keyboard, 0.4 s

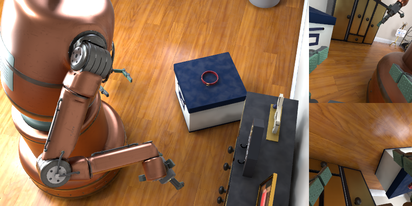R -24 1592 756, 21 89 42, -58 -23 78, 138. L -274 1672 1257, 63 7 -77, -77 -7 -64, 138. Camera 1877, -5 82 57, 100 6 0

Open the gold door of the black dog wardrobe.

R> d49 f6 w17 k21 q36 l18
